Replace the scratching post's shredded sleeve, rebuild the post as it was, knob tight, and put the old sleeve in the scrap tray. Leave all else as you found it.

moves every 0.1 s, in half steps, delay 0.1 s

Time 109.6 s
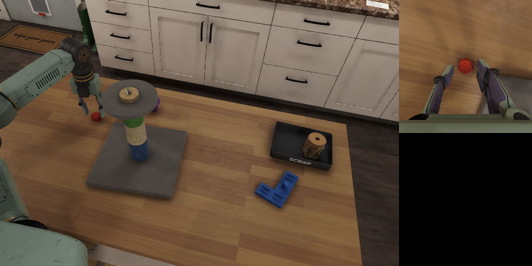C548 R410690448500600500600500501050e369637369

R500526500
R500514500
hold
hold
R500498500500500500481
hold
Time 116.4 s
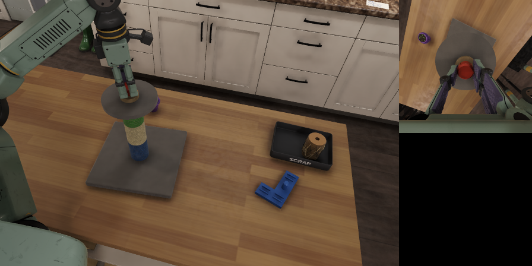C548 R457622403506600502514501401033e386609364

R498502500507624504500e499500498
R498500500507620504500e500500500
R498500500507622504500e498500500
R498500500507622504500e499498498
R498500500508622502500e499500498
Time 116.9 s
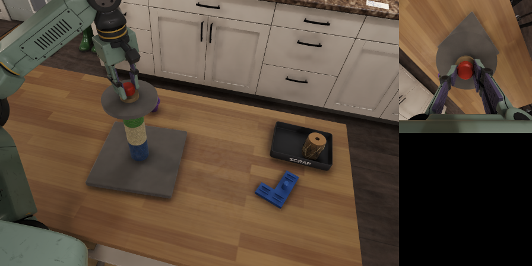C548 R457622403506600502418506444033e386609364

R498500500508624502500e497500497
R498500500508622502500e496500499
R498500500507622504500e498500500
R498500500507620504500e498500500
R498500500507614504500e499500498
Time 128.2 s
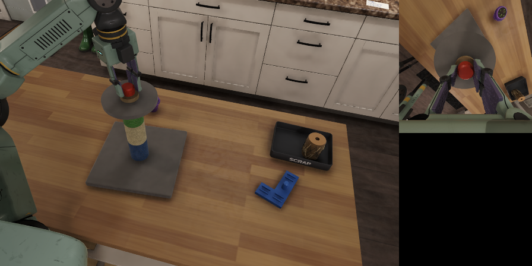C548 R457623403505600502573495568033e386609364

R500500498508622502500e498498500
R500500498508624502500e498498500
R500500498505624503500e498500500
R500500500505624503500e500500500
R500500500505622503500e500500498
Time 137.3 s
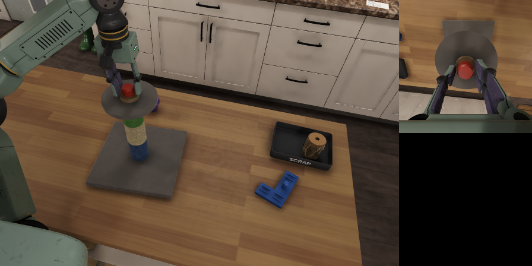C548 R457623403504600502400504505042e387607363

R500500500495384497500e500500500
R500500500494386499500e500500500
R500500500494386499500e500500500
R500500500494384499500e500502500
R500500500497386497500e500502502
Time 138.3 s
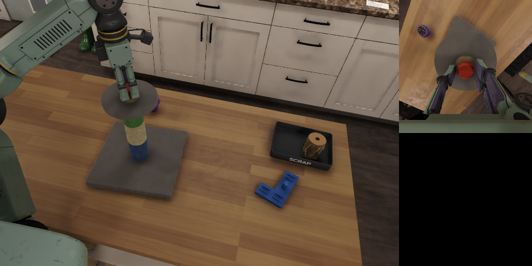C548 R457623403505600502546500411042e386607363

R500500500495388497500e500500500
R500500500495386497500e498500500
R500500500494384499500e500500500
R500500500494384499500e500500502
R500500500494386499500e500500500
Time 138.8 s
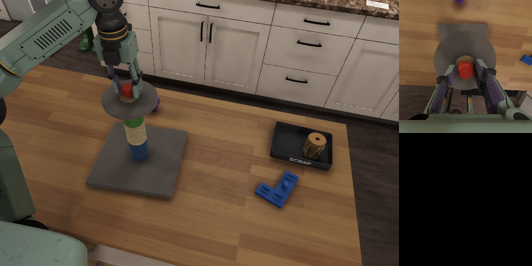C548 R457623403504600502600496495042e386607363

R500500500497386497500e500500500
R500500500496388499500e500502500
R500500500494384499500e500500500
R500500500495386497500e500500500
R500500500495386497496e500502500
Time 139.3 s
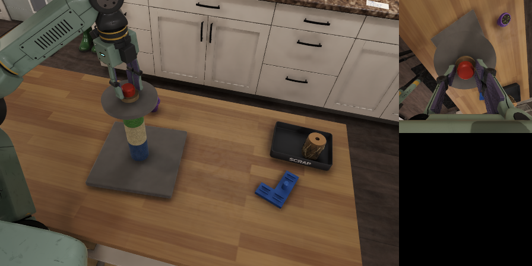C548 R457623403504600502554496584042e386607363

R500500498495388497500e500502502
R502500499494394499500e501500502
R500500500496430499500
hold
hold
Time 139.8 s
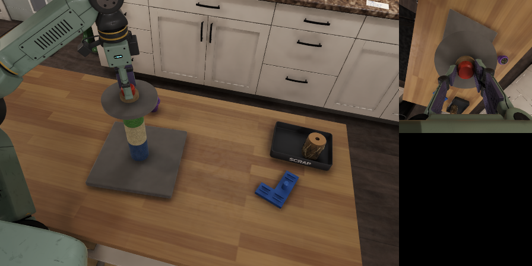C548 R457623403504600502476499597038e386607363

hold
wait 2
R500500500502528500493
R500500500504558501500
R500500500504588501500e502510509
R500500500505608503500e500500498
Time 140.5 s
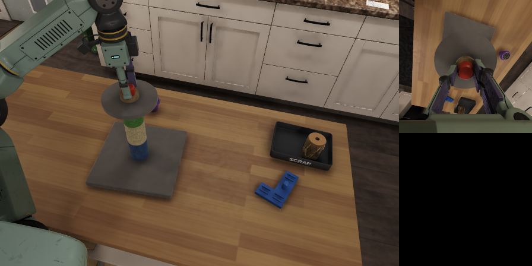C548 R457623403505600502496498600033e386609364

R500500500505618503500e500498498
R500500500506618501500e498498500
R500500500506618501500e496500499
R500500500508622502500e497500497
R500500500508622502500e499500498
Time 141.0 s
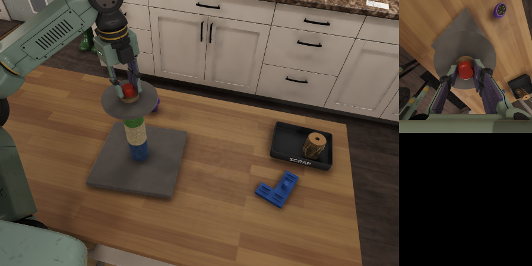C548 R457623403504600501583496555033e387608364

R500500500506622501500e498502500
R500500500506622501500e498502500
R500500498506618501500e498500500
R500500498506620501500e498500500
R500500500505618503500e500500500
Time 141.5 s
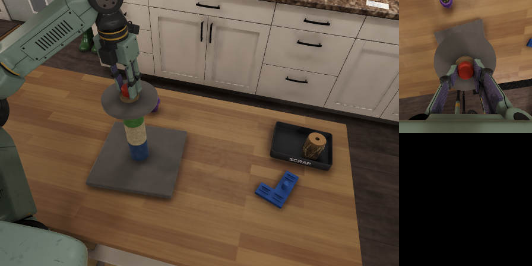C548 R457623403505600502587497450033e386609364

R500500500505618503500e500500500
R500500500505622503500e500500500
R500500500505618503500e500500500
R500500500505618503500e500500500
R500500500506622501500e498500500
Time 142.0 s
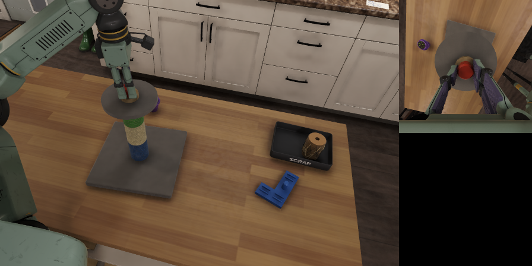C548 R457623403505600502497502400033e387609364

R500500500506618501500e499500498
R500500500508620502500e499500498
R500500500508620502492e500500500
R500500500506622501500e498500500
R500500500506620501500e498500500
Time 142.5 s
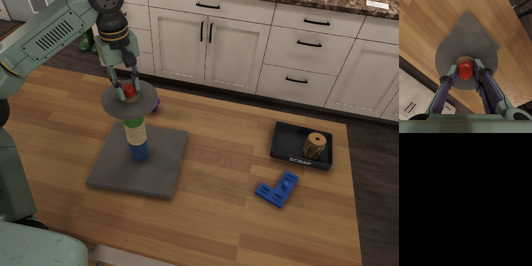C548 R457623403505600502410505457033e387609364

R500500500508618502500e498500500
R500500500508622502500e498500500
R500500500507622504500e500500500
R500500500505614503500e500500500
R500500500504574501500
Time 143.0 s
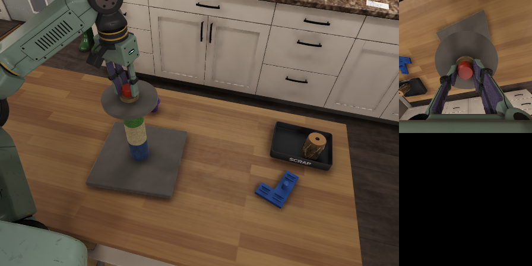C548 R457623403505600502419503559033e386609364

R500500500502530500500
hold
hold
R500500500500502500517
hold
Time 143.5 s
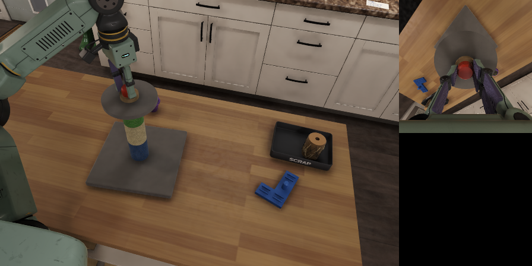C548 R457623403504600502442501582033e387609365

hold
hold
hold
hold
R500498500500498498530
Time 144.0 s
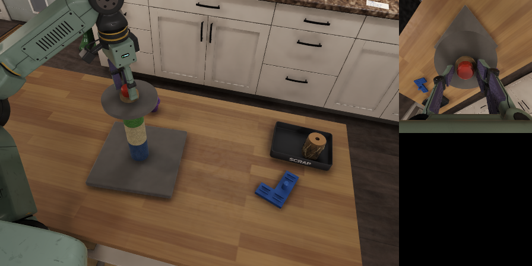C548 R457623403504600502443501582050e387609365

R500486500501494494500
R500472500502488490500
R502462499503484486500e497496495
R500458498504482484500e496496493
R497468497503486488500e492496492
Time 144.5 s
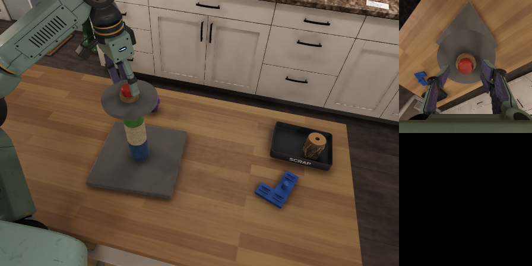C548 R457618403510599504437503578071e386608364

R492478490502490492500
R484490473
R469494458500498498500
R452496435
R441498420e433510455
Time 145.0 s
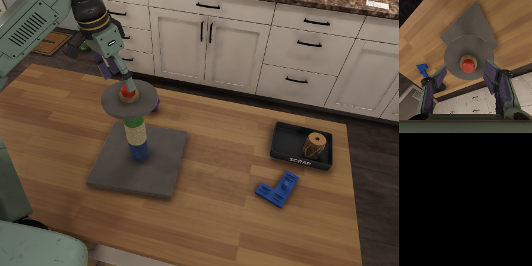C548 R454613397517598507431506572080e380608360

R438500415e433508447
R444500423e441504445
R460500445e461502458
R477500468498500501500e477500474
R489502485
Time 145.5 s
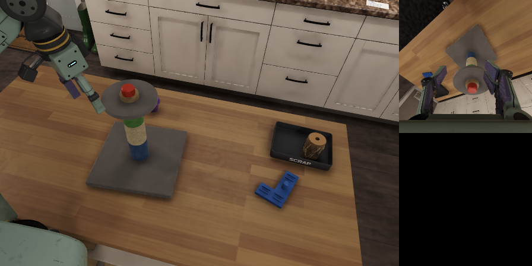C548 R440613378517598508431506572080e365610347

hold
hold
hold
hold
hold
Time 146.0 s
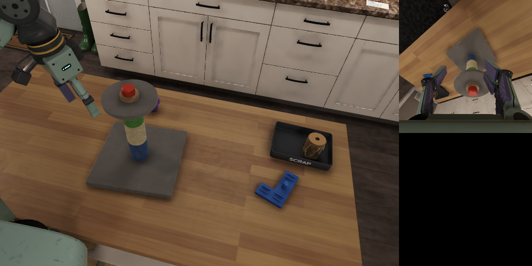C548 R438613377517598507431506572080e363610346

hold
hold
hold
hold
hold
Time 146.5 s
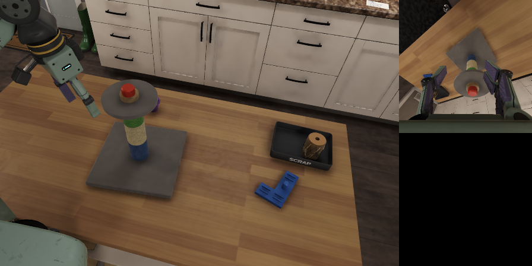C548 R438613377516598507431506572080e363610346

hold
hold
hold
hold
hold
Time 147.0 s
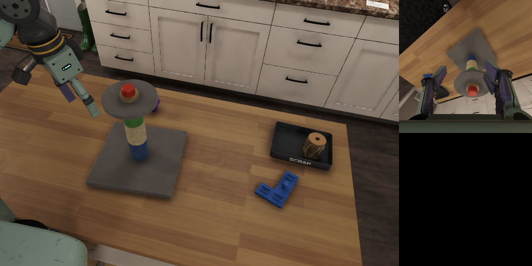C548 R438613377516598507431506572080e363610346

done
